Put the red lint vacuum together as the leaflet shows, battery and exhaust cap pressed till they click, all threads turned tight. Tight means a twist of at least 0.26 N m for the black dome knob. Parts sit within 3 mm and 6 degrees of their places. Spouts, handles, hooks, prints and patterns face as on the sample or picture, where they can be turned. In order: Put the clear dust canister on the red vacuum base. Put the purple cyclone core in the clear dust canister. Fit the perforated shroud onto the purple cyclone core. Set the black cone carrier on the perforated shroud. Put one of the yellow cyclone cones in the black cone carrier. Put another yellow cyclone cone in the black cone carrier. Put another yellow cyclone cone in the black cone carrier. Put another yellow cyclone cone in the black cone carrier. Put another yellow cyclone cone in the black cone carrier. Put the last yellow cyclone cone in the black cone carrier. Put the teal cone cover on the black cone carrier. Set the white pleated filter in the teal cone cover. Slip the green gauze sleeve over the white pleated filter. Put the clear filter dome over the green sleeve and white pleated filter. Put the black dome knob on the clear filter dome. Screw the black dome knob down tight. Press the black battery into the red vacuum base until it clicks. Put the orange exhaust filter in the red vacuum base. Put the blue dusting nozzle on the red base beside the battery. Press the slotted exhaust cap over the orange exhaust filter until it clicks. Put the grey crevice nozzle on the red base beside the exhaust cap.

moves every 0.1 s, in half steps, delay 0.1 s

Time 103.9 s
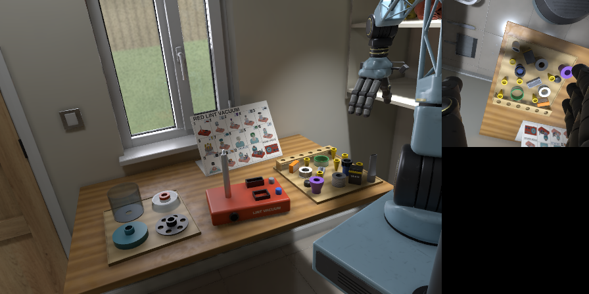C523 R638591526500600499417500444152t500408676i530590678m500590678r470590678e622470423

hold
Ri500503499r500503499
Ri500513494r500513494
Ri500520490r500520490
Ri500528482r500528482
Ri500522485r500522485
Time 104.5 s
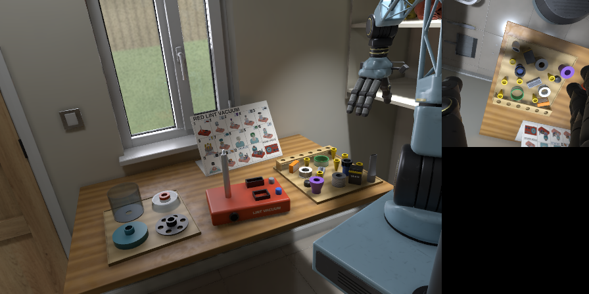C523 R638591526500600499417500444152t500408676i530609669m500590678r470609669e622470423

Ri500515489r500515489
Ri500508494r500508494
hold
hold
B501500504
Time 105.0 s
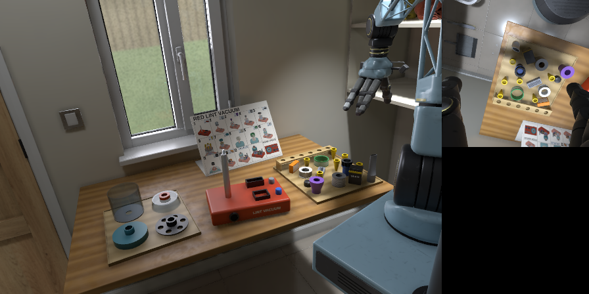C523 R638590526500600499417500444152t500407676i530624657m500590678r470624657e622470423

B503500514
B505500528
R496500502 B508500541
B510500552
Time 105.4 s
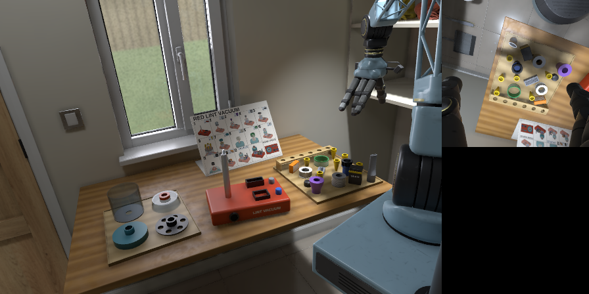C523 R629591528500600499420499440152t500407676i530623658m500590678r470623658e617470426

R496500500 B513501562
B514501569
B514501572
B514501572
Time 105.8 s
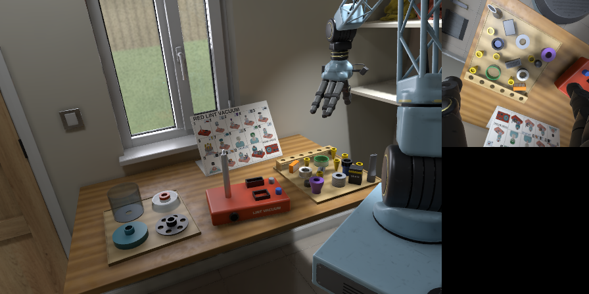C523 R601591533500600499430499428152t500407676i530623658m500590678r470623658e607470429

B514501571
B514501566
B512501558
B509501547
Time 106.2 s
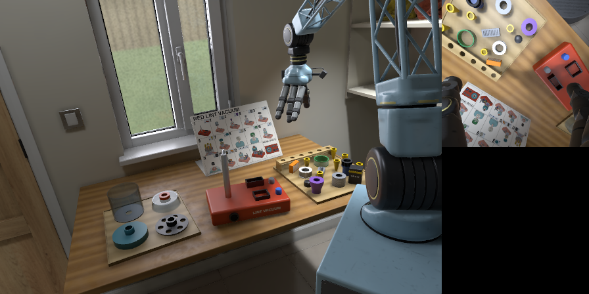C523 R565591532500600499446500416152t500407676i530623658m500590678r470623658e592470432

B507500535
R503500501 B504500521
R503500501
R505500502
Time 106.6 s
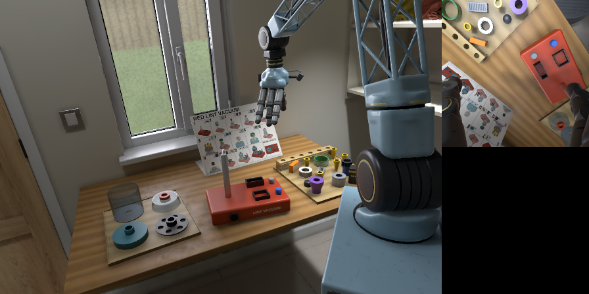C523 R545591528501600499456500410152t500407676i530623658m500590678r470623658e584470432

R504498500
hold
hold
hold
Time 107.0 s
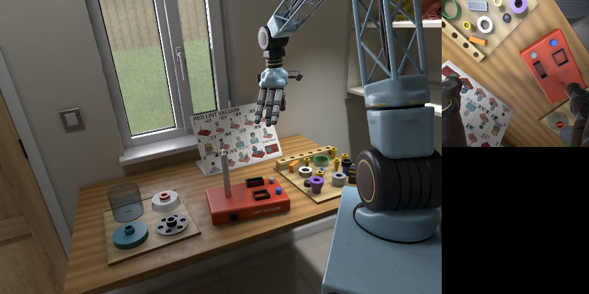C523 R546590528500600499456500410152t500407676i530623658m500590678r470623658e584470432

R480500498t500502500m500498500
R456502492t500505500m500495500
R427504487
R406506483t500504500m500496500
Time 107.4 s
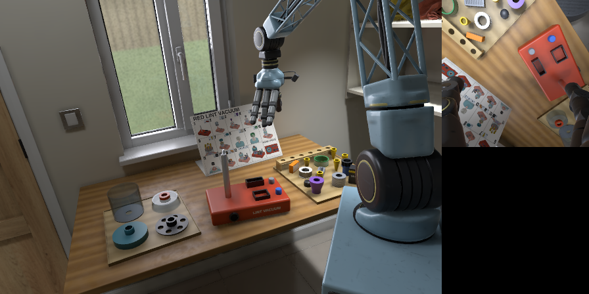C523 R540591528500600499456500410152t500411676i530623658m500586679r470623658e583470433

R390508481t500503500m500499500
R386510481t500507502i500499500m500488503r500499500
R386508481t500500499i500501499m500500499r500501499
R386508481t500501501m500497501
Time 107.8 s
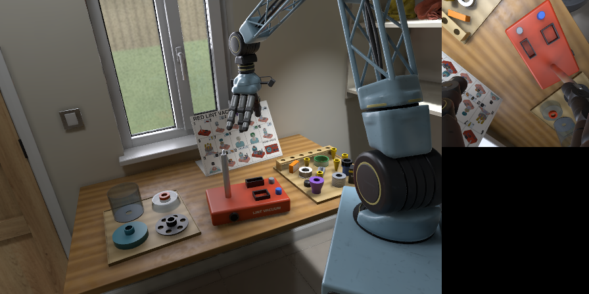C523 R518592524501600499456500410140t500416677i530621660m500580680r470621660e576472437

R384510481t500512503i500501499m500482503r500501499
R386512481t500500499i500504497m500502499r500504497
R386514481t500505501i500502498m500494501r500502498
R386516481t500494498i500504496m500512497r500504496
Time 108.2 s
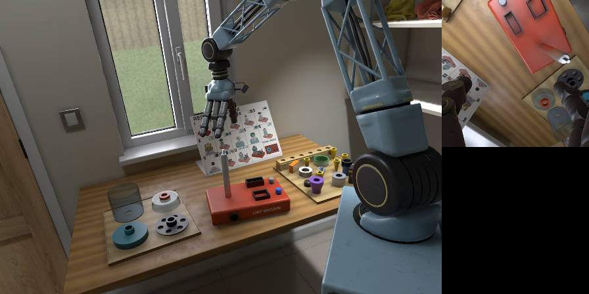C523 R491595520501600499456500410132t500420678i530622659m500575680r470622659e564478445

R386520482t500496498
R388522482
R390524481
R390528481502500504500
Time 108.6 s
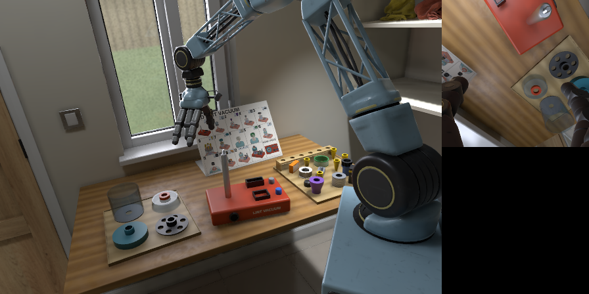C523 R467599516501600499456500410142t500416676i530625657m500582679r470625657e551485451

R391530483t500499500
R391532483
R390536481
R390540481
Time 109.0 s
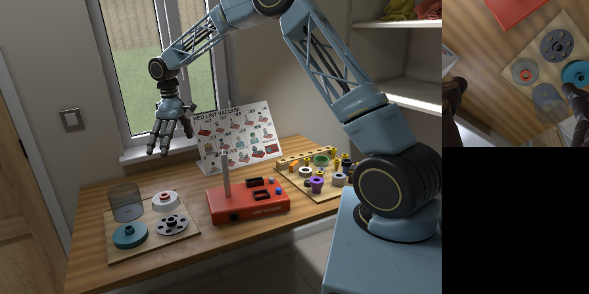C523 R447605513501600500455500411143t500415676i530625657m500582679r470625657e540492455

R393540482
R393542482
R393542482
R393544482
